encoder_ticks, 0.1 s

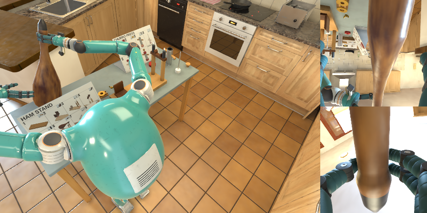R joints 107 61 -65 99 12 -35 12, 705 -44 1258, 88 47 10, -47 82 33, 33, tips 0 -25 145, 12 23 146, -12 25 146. L joints 115 77 -102 76 -8 56 6, 616 196 1050, 20 -85 -49, 97 23 0, 126, tips 0 75 146, 12 -74 147, -12 -74 147. Torso joints 427. Base. Camera -449 210 1788, 44 -50 -75, -72 -70 5
3265,2739,1311,3176,2184,1645,2187,33,0,-25,145,12,23,146,-12,25,146,3357,2927,893,2917,1956,2683,2115,126,0,75,146,12,-74,147,-12,-74,147,427,0,0,2048

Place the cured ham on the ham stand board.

3250,2746,1322,3163,2173,1717,2189,18,0,-2,136,12,7,141,-12,7,140,3319,2880,905,2841,1968,2698,2089,126,0,75,146,12,-74,147,-12,-73,146,427,0,0,2048
